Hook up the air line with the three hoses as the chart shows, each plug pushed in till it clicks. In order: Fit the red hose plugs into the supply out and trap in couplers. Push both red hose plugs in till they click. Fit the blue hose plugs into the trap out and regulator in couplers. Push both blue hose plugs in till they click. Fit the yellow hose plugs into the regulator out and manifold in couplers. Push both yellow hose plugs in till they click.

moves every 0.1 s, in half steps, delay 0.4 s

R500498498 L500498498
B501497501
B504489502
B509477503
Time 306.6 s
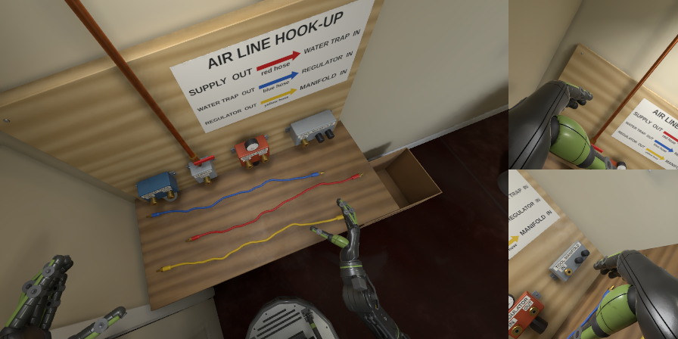C565 R535676292435514574574488567096t515488623i521606624m504606625r487607622l472604602e585723195 L427584246551525582581519444096t515512623i521394624m504394625r487393622l472396602e406651199

B513466505
B517456507
B520448508
B522443509
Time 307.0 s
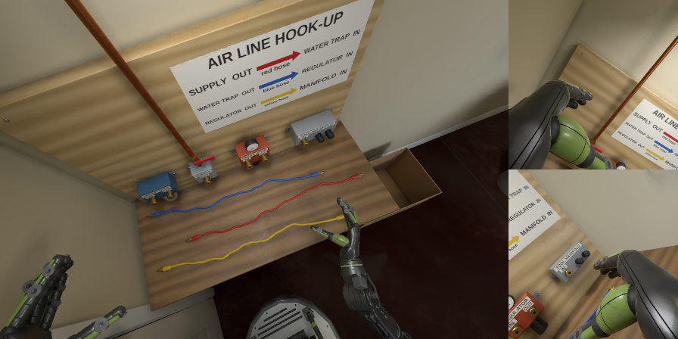C565 R536675294434514574573488567096t515488623i521606624m504606625r487607622l472604602e589723199 L429583248551524583581519445096t515512623i521394624m504394625r487393622l472396602e409651202

B523440510
B524439510
B523441509
B522444509
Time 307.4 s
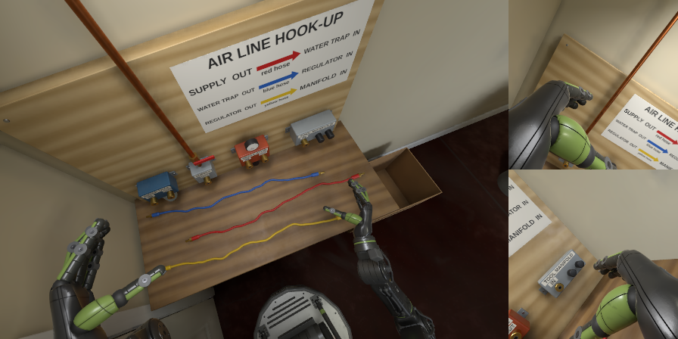C565 R550676313433514573572489569096t515488623i521606624m504606625r487607622l472604602e603723218 L444583265549525584582519446096t515512623i521394624m504394625r487393622l472396602e424651217

B519449508
L497498492 B516457507
B513467505
B509478504
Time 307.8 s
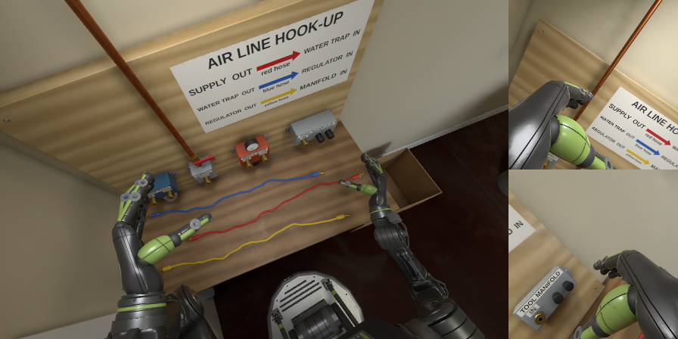C565 R564676334430514571570489571096t515488623i521606624m504606625r487607622l472604602e619723241 L459584283546525585584519449096t515512623i521394624m504394625r487393622l472396602e440651234

B504489502
hold
hold
hold
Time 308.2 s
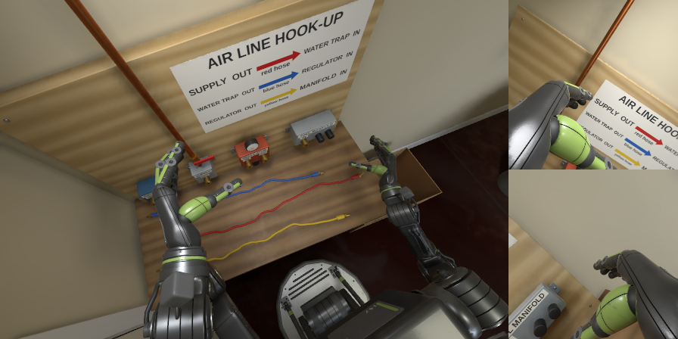C565 R572676347429514569568489572096t515488623i521606624m504606625r487607622l472604602e629723254 L468583294545525586585519450096t515512623i521394624m504394625r487393622l472396602e450651245

hold
R502500502 L502498502
R500492500 L500492498
R499480496e500484500 L499482496e500484500
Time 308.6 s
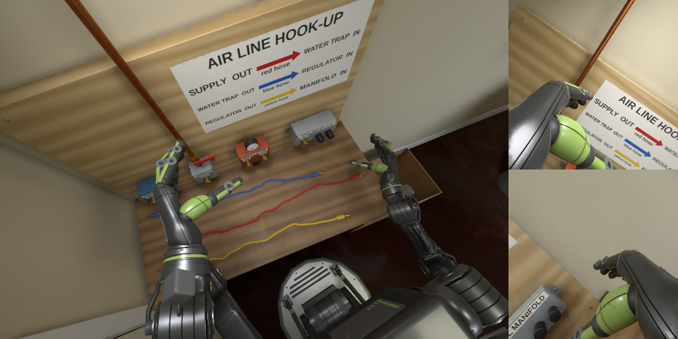C565 R571676346429514569568488572096t515488623i521606624m504606625r487607622l472604602e629723255 L467583293545524586585519450096t515512623i521394624m504394625r487393622l472396602e450651245

R499466496e501466496 L499468496e500470500
R500452498e500456500 L499454496e500456500
R500444498e498456511 L499444496e500446500
R500448498e499458508 L500448498e500450500
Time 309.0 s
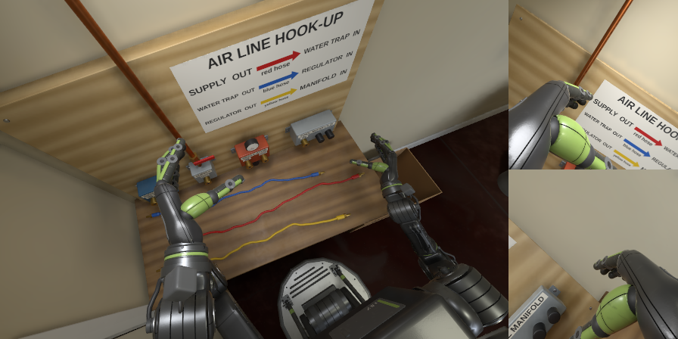C565 R571675347429514569568489572096t515488623i521606624m504606625r487607622l472604602e629722256 L468582294545525586585519450096t515512623i521394624m504394625r487393622l472396602e450650245

R502456498e500458500 L502456498e500458500
R500458498e500458500 L501458496e500460500
R500456498e500458500 L499456496e500458500
R500456498e500458500 L499456496e500458500
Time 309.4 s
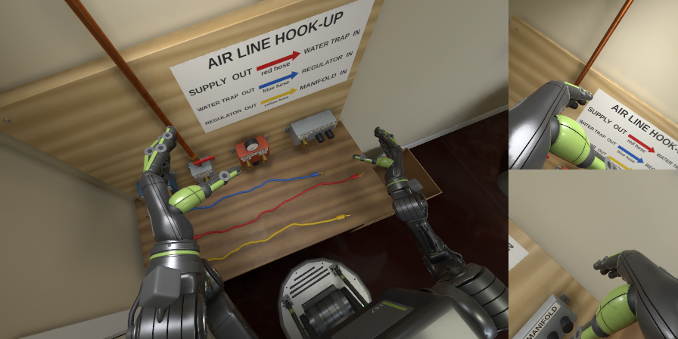C565 R571664347429514569568489572096t515488623i521606624m504606625r487607622l472604602e629713257 L468571294545525586585519450096t515512623i521394624m504394625r487393622l472396602e451639245

R501458496e499458496 L499458496e500460500
R501456496e499458496 L501458496e500460500
R500460498e501458494 L501460496e500462500
R500470498e502460488 L501470496e500472500
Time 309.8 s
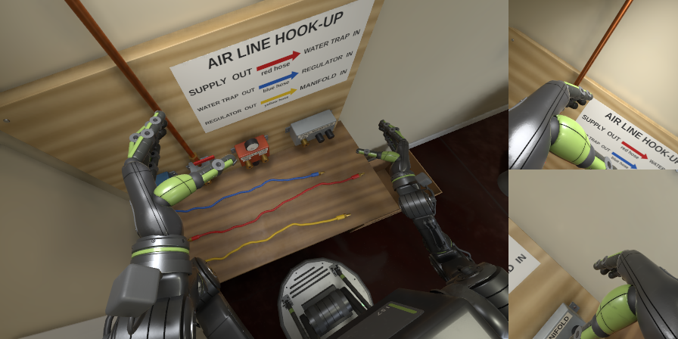C565 R571655347429514569568489572096t515488623i521606624m504606625r487607622l472604602e629704257 L468562294545525586585519450096t515512623i521394624m504394625r487393622l472396602e451630245

R500484498e500478490 L500484498
Re500496498
hold
L501496496
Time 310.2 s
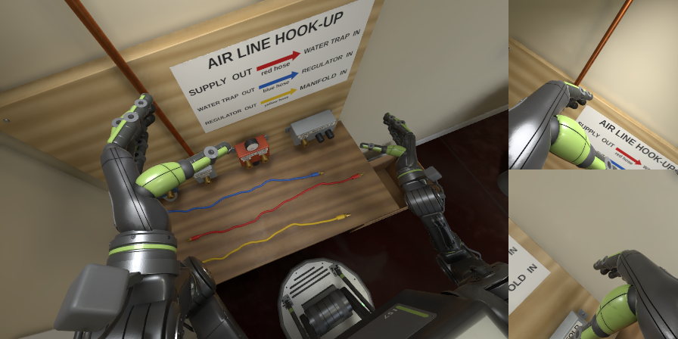C565 R571647347429514569568488572096t515488623i521606624m504606625r487607622l472604602e630695255 L468555294545525586585519450096t515512623i521394624m504394625r487393622l472396602e450622245

hold
hold
Li499500500m500504500
Li498500500m500524497r500516501l500505502
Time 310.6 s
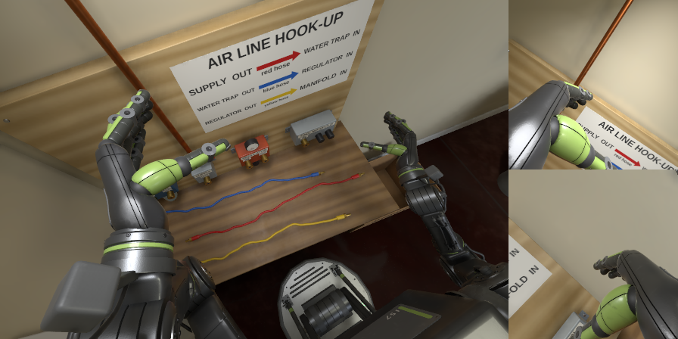C565 R571647347429514569568489572096t515488623i521606624m504606625r487607622l472604602e629694255 L468554294545525586585519450096t515512623i521394624m504394625r487393622l472396602e450622245

Li496500500m501551480r500543492l502529507
Li495500500m502555456r502563465l506558492
Lm502535456r503549448l507559464
Lm501513472r502524457l505535455
Lr501504479l501509465
Lm500502495
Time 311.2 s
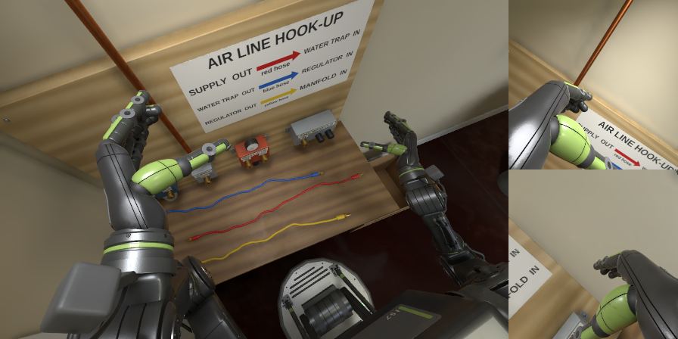C565 R571647347429514569568489572096t515488623i521606624m504606625r487607622l472604602e629694255 L468554294545525586585519450084t515512623i518395624m505432615r487424619l473413608e450622245

Lr500500498
Ri499500500m500496500 Lr500499496l501499498
Ri497500500m500476497r500484501l500495502 Lm500500499r500500498
Ri496500500m501449480r500456492l502471507 Lr500500498
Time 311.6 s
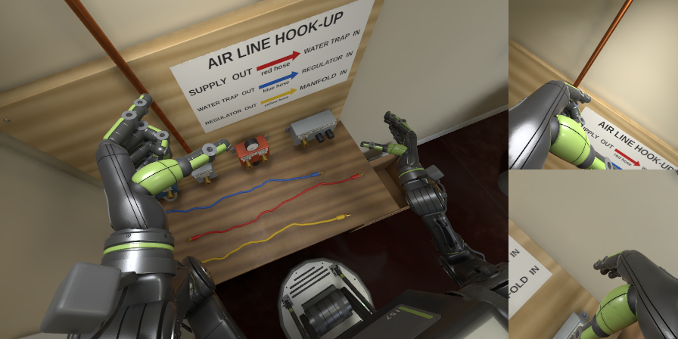C565 R571647347429514569568489572096t515488623i521606624m504606625r487607622l472604602e629694255 L468554294545525586585519450071t515512623i515396624m506456578r490461570l478462563e450622245

Ri495500500m502444456r502437465l506442492 Lr500500499
Rm502464456r503451448l507441464
Rm501487472r502477457l505465455
Rl501492465
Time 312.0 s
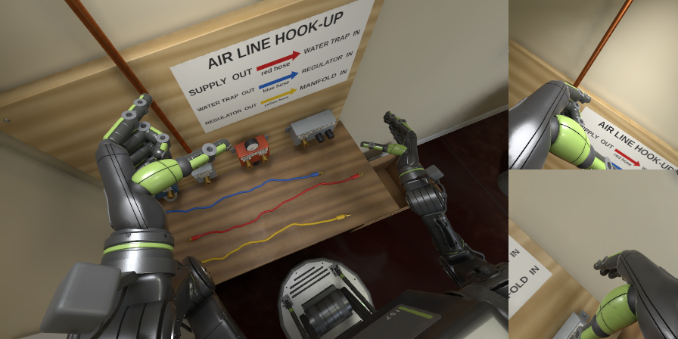C565 R571647347429514569568489572096t515488623i519606624m504591624r487598623l472601604e629694255 L468554294545525586585519450071t515512623i515396624m506457574r490460567l479461560e450622245

Rm500499495l500500488
Rr500500498l501500498
Rr500500498l501500498
hold
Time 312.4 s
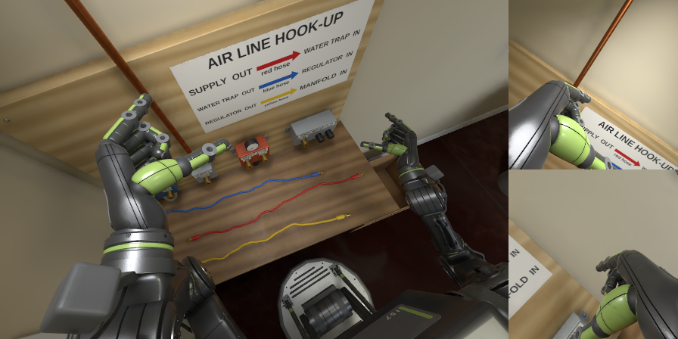C565 R571647347429514569568489572072t515488623i515605624m506544579r490539572l479538569e629694255 L468554294545525586585519450071t515512623i515396624m506457574r490460566l479461560e450622245

Rt500503501i500494501r500501497l500501497 L499498496t500497501i500503501
R499502492503502491500t500512501i500483498 L493508483499504506500t500488501i500512501e479508483
R496508489507504481500i500483497 L484522468498510514500t500489501e458520458
R491516481513506469500t500512500i500485490 L473538450500518522500t500488500i500511497e440536433
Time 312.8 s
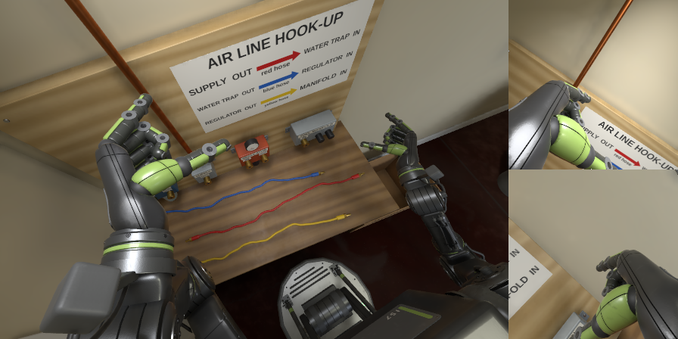C565 R571647347429514569568489572072t515488623i515605624m506543575r490539569l479539562e629694255 L468554294545525586585519450071t515512623i515396624m506457574r490460566l479461560e450622245

R488518478515510459500t500509496i501487485 L467550435499524529500t500491496i500510489e441552425
R485522472516512451500t500511490i501489487 L461564427498526535500t500489490i501512482e453564427
R487522470515512447500t500512483i501490492 L461572425501526540500t501488483i501510485e468574432
R487522470515512447500t501510485i501493498 L465578427501524544500t501491486i501510492e479580435
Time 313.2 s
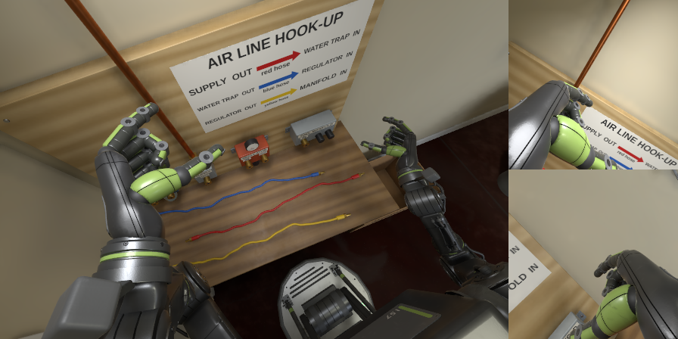C565 R571649346432518571568480570052t515499624i515588622m506543575r490540566l479539559e630694253 L466558290547529583580525446054t515501624i515408626m506457574r490460566l479461560e443626237

R485520470513514445500t501511491 L468582432503522544500t501489491i501509498e489580437
R484516468511514443500t500505499i500499500 L469586438504522546500t500490497i500505500e501582443
R482514468509512444500t500508498i501491497m500500498r500500498l500500499 L469590446506520546500t499498500e512582449
R483512470504512442500t500503499i500499500m500500499r500500499l500499500 L470594454508516547500t500494498i501508497m500500498r500500498l500500498e523584454
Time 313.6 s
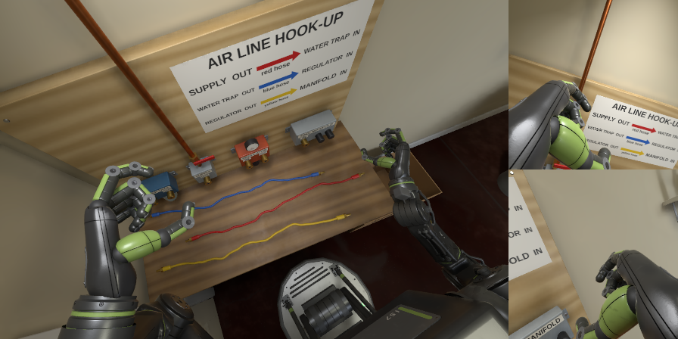C565 R569654341448532579560448560030t516513612i516573607m506543575r490540566l479539559e631694248 L458573275552542575560544433032t516487612i516423608m506457574r490460566l479461560e435641222

R483510474501512443500t501502499m501500500 L472598464508512549500t500499499i500501500m500499500r500500499l500501500e533584458
R482508477499508443500t500501501m500500501r500500501 L473602474508508549500m500500501e543582464
R479508481494506442500 L477606484508506549500t500500501m500500501r500500501l500500501e551582467
R478508490490504443500t500501500 L479608495507502552500e560578470
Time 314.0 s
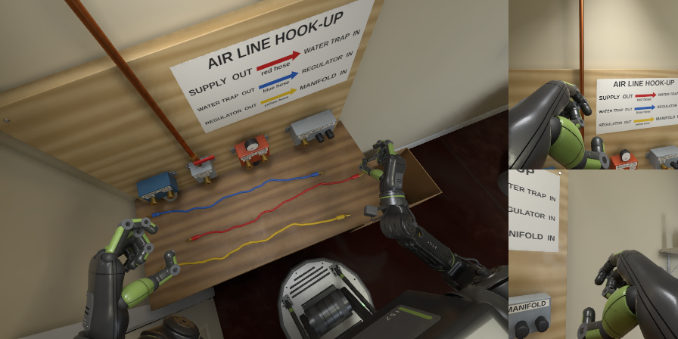C565 R566659334472543586538423551018t516522607i517567606m506543573r490540565l479540559e629695248 L451593262545556570532563429021t516479607i517429608m506457574r490460566l479461560e437659211

R477506496488500443500 L481606505505498552500e566572471
R478508502484496442500 L482606515502494550500e568566472
R481508505482492442500 L484604525500492551500e568560472
R481506509481486446500 L487598533494490550500e564548473
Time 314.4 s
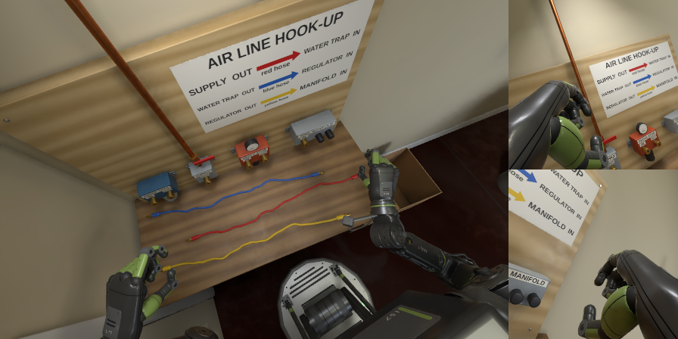C565 R562661330499552586505415552017t516524607i517569607m506543574r490540566l478539560e624697253 L444616257526564572503574433018t516476606i517430608m506457574r490460566l479461560e449677204

R484504513479482449500 L490592536490486548500e560538474
R487504516479478449500 L491584540484484547500e549528478
R489506518479474451500 L493576542479484546500e537520481
R493506517478470453500 L497564541473484543500e522510488
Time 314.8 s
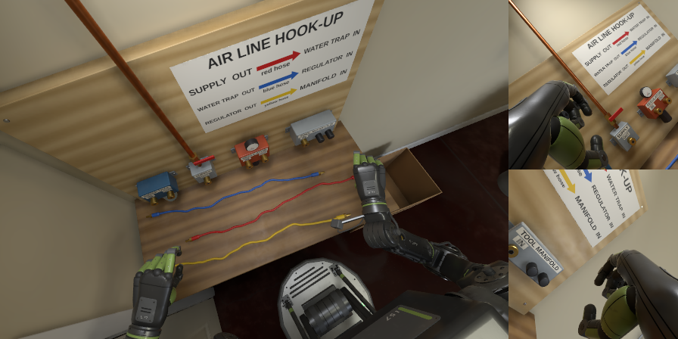C565 R558663330519558580468427560017t517524606i517569607m506543574r490540566l478539560e618696264 L439639262498568573479571433018t516476607i517430608m506457574r490460566l479461560e463690198

R495506517479466457500 L500556538469482542500e509504494
R499506518481462459500 L503544530466482540500e498500502
R501508518483458462500 L509534519462482539500e490496512
R503506516484462468500 L515520508465482532500
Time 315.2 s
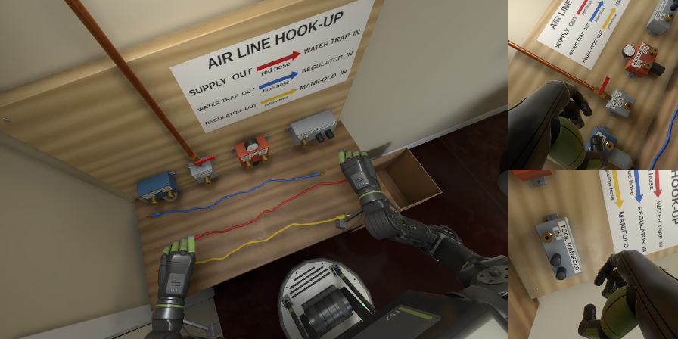C565 R555665334528561574435455561017t517524606i517569607m506543574r490540566l478539560e618690277 L435657270466571561466552421018t516476607i517430608m506457574r490460566l479461560e472695194

R504504511488468476500 L520510499470484527500
R503504508491474483500 L519504493477488520500
R503502504492482489500 L514500489484492515500
R502500502495490495500 L509500490491494508500
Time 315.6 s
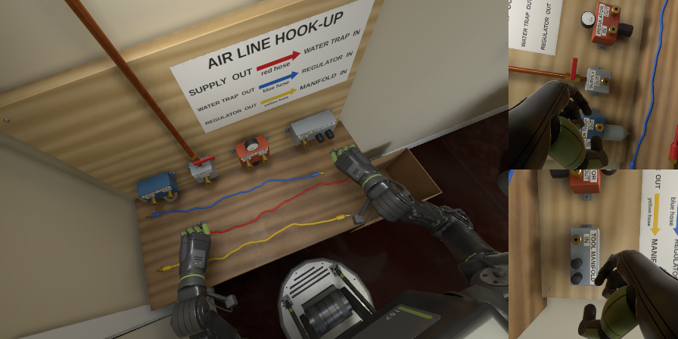C565 R554666338525562574411486543017t517524606i517569607m506543574r490540566l478539560e625681287 L435667275439571536467518407018t516476607i517430608m506457574r490460566l479461560e471694196

hold
hold
hold
hold
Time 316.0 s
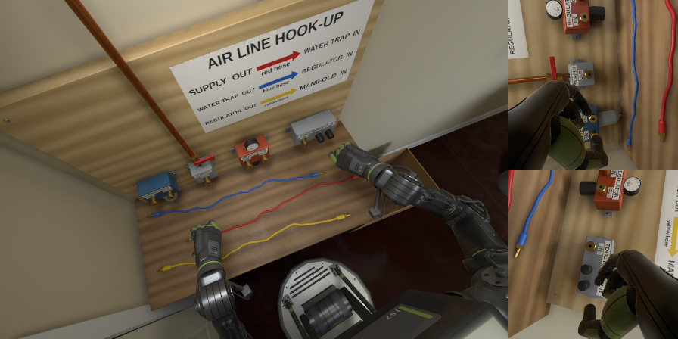C565 R555667340521564574404499528017t517524606i517569607m506543574r490540566l478539560e630676290 L438668274427565520474500404018t516476607i517430608m506457574r490460566l479461560e469693198

hold
R501498496 L499496496
R501498496500500498500
hold
R500496498
hold
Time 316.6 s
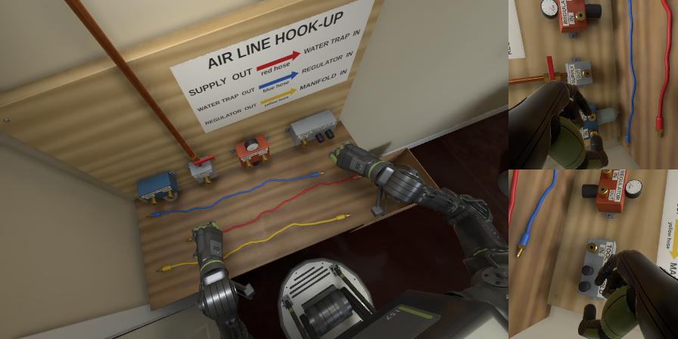C565 R555667340520565574404499527017t517524606i517569607m506543574r490540566l478539560e630676290 L438668273427565519475499403018t516476607i517430608m506457574r490460566l479461560e469693198

R503502495500504502500 L498502500500498500500
R515512491500512502500 L486512502502492498500
R524522488500524500500 L475524506502486498500
R528532485504534499500 L469534509502478502500
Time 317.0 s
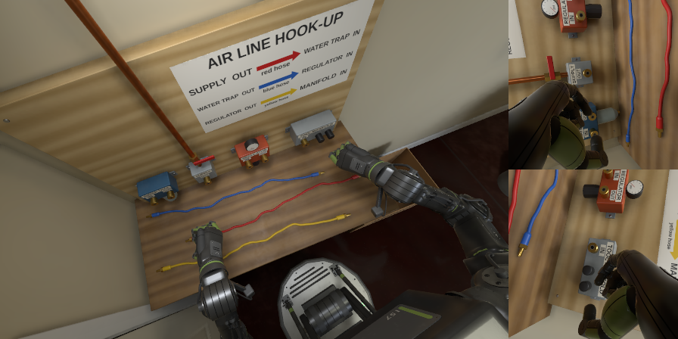C565 R555667340521565573404500527017t517524606i517569607m506543574r490540566l478539560e630676290 L438667273427565519475499403018t516476607i517430608m506457574r490460566l479461560e469693198

R528538485508542499500 L469540511501472506500
R526540485510548496500 L469544511502468510500
R524542488509552494500 L471544511502468510500
R523544490506552497500 L473546511501468504500e517506507
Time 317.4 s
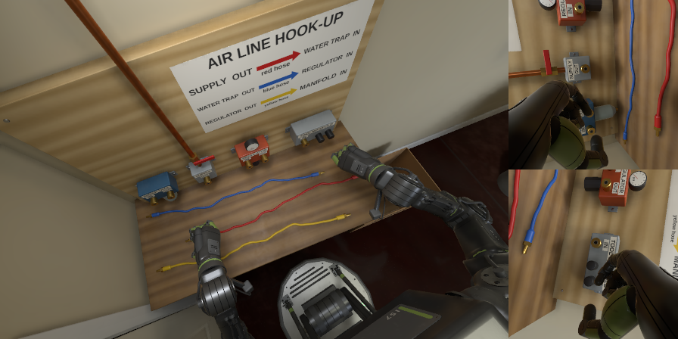C565 R559671338529565570408500539017t517524606i517569607m506543574r490540566l478539560e629680287 L434671274426566514482500402018t516476607i517430608m506457574r490460566l479461560e471694197

R521546490500552502500 L475546510501468496500e505498515
R519546493493550507500e446534469 L477546510502468488500e495494519
R517544495490546512500e442538455 L481546507503470481500e489492518
R516540497489538516500e447534450 L483540505505476481500e491494516
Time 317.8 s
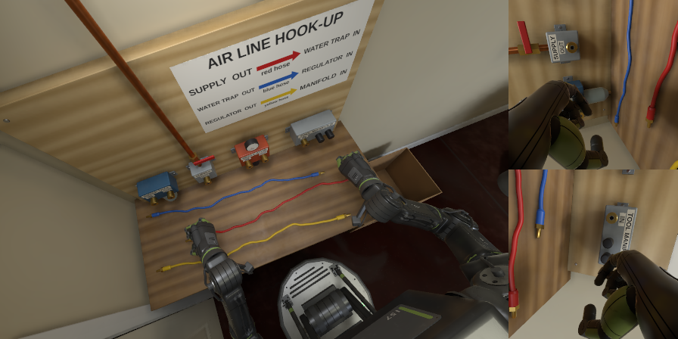C565 R565681336554560559427498569017t517524606i517569607m506543574r490540566l478539560e621687281 L427681276422562496505500400018t516476607i517430608m506457574r490460566l479461560e476696198

R512536498491528516500e457528452 L488536502505482483500e493496507
R508532497496516511500e470522454 L494532499504490487500e498500500
R506526497499506504500e481516463 L498526498503496493500e501502496
R504512499500502502500
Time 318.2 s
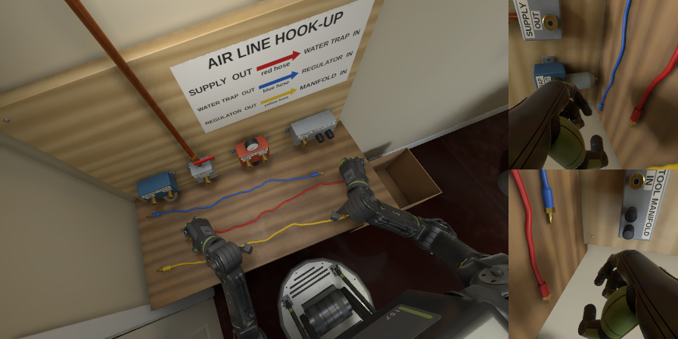C565 R570691334567567533456499590017t517524606i517569607m506543574r490540566l478539560e610694272 L423692278431570480528500404018t516476607i517430608m506457574r490460566l479461560e475695202

R500502500
L500498500500500500500
hold
hold
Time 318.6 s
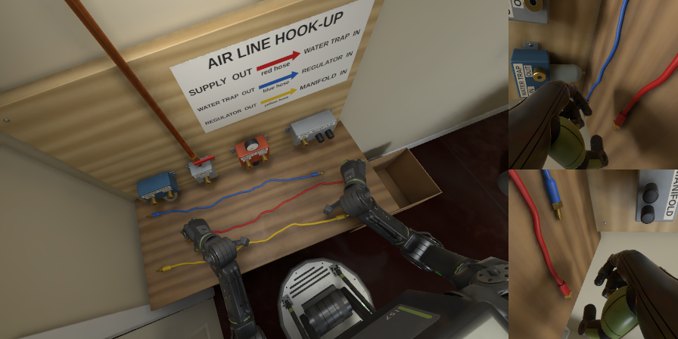C565 R571698333565572524466500594017t517524606i517569607m506543574r490540566l478539560e606698265 L421699278438575477535500406018t516476607i517430608m506457574r490460566l479461560e475695202

R507510505t500502500i500498500 L494510501t500498499i500502499
R512526512t501509497i501492497m500500498r500500498l501501498 L487526504t501491497i501508497m500500498r500499498l500500498
R512540512t501504499i501496499m500501500r500500499l500501500 L485540505t501495499i501504499m500500499r500500499l500500499
R510546509498500500500t501511496i502490496m500500498r500501498l500501498 L487546504t502489496i502510496m500500498r500499498l500500498
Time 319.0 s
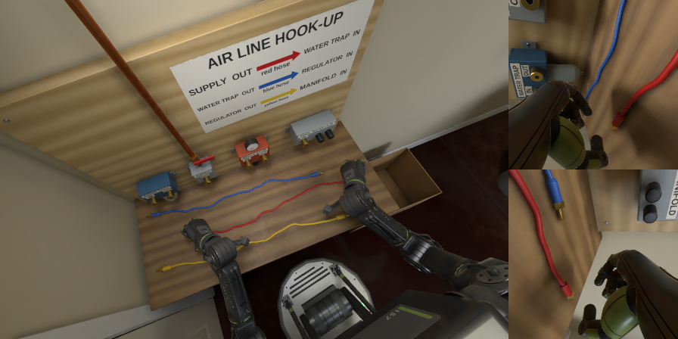C565 R571698333565573524466500594017t517524606i517569607m506543574r490540566l478539560e605698265 L421699278438575477535500406018t516476607i517430608m506457574r490460566l479461560e475695202

R505546505t500499501i500499501m500500501r500500501l500500501 L492544501t500501501i500501501m500500501r500500501l500500501
R502536502500500500500t501504499i501494499m500500498r500500499l501500499 L498538498t501495498i501507498m500500499r500500499l501500499
R502526498t500494503i499506503m500500502r500500502l500500501 L502526498t500506502i499495503m500500502r500500502l500500501
R500518498i499505502r500500501l500500501 L502516500t500505502r500500501
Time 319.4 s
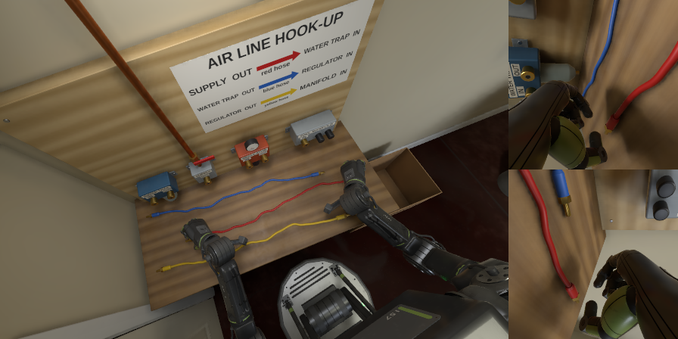C565 R573705336565573523466500594009t517530605i518564606m506544573r490540565l479539559e609698262 L419705280439575477535500406009t517470605i518435606m506457573r490460565l478461558e475695200

R500508498t499495502 L502510500i498494503
Ri499503501 L502508498t500504502i499495502
Rt500497501 Lt500504502i499495502l501500501
Ri499503501 Lt500504502i499494503
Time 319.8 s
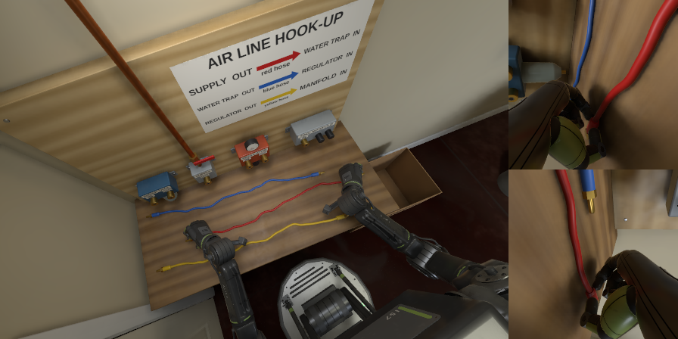C565 R574712336565573523466501594007t518531605i518562607m506543573r490540565l479539559e610699260 L418712280438575477535500406006t518468605i518438606m506457573r490460565l479461558e476696199

Rt501503501i500497501 Lt501498502i500502503
R500504498i500496501 L506506499t501497501i500503502
R498504498 L508506501i500504501
Rt501503500i501495500 L508508501t501496500i501506500
Ri501495500
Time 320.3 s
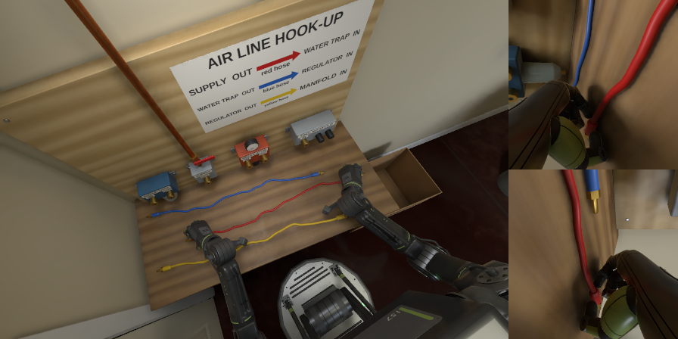C565 R573713336565573523466500594011t517529606i518565607m506543574r490540566l478539560e610699260 L418712280438575478534501406011t516471606i518435606m506457574r490460566l479461560e476696199

Rt501502500i501494500 Li501505500
Rt501502500 Lt501498500i501506500
Rt501499500i501494500 Lt500502499i500501499
Rt501501499i501497498 Lt501498497i501505497m500500499r500500499l500500499
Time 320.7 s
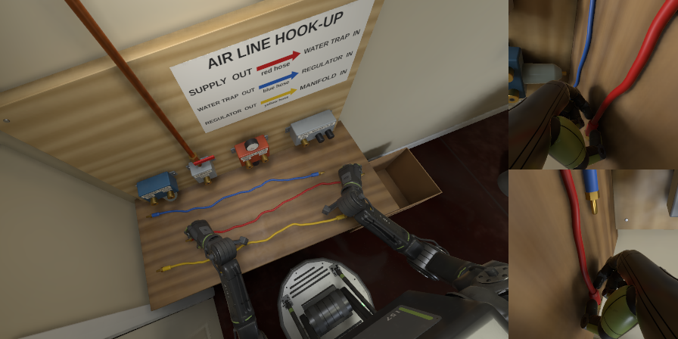C565 R573712336565573523466500594006t517532606i518563608m506543574r490540566l478539560e609699260 L419712280438575478535501406005t517468607i518438608m506457574r490460566l479461560e477696199

Rt501505497i501493496m500500497r500500498l501500498 Lt501493496i502509495m500500497r500500497l500500497
Rt501511495i502490494r500500497 Lt502489495i502511495
Rt502511495i502490495m500500497l501500497 Lm500500497r500500497
R501502496t502512494i502488494m500500497r500500497 L503504495t501488494i502513494m500500497r500500497l501499498
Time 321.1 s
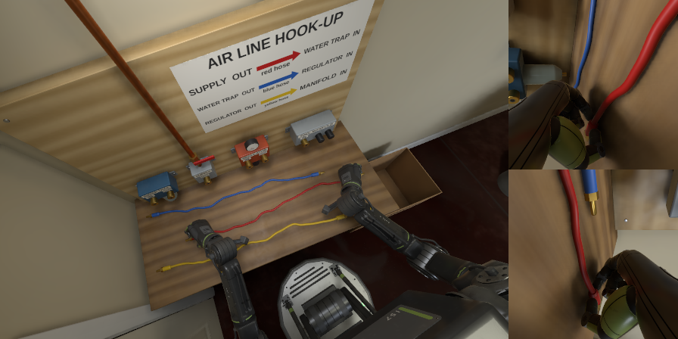C565 R573712336564573523466499594004t517533606i518560609m506543574r490540566l478539560e609699260 L419712281438575478535501406004t517468606i518440607m506457574r490460566l479461560e477696199

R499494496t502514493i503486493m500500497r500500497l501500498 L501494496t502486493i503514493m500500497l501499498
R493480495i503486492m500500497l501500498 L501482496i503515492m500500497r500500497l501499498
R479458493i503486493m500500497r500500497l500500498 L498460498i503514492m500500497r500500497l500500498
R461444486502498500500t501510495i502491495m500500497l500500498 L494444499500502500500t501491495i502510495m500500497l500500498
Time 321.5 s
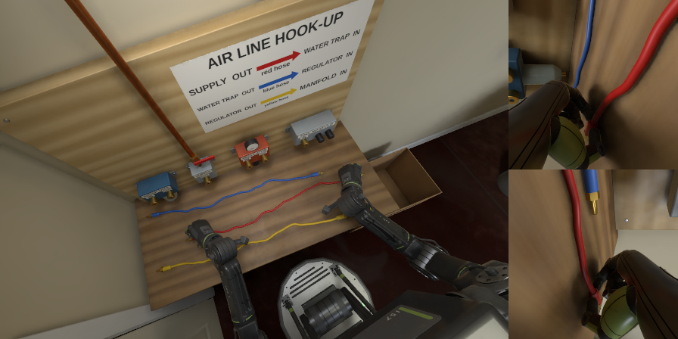C565 R573713336564573523466500594003t517534606i518559607m506543571r490540563l479539557e609699260 L419712281438575478535501406003t517466606i518441607m506457570r490460562l479460557e477696199

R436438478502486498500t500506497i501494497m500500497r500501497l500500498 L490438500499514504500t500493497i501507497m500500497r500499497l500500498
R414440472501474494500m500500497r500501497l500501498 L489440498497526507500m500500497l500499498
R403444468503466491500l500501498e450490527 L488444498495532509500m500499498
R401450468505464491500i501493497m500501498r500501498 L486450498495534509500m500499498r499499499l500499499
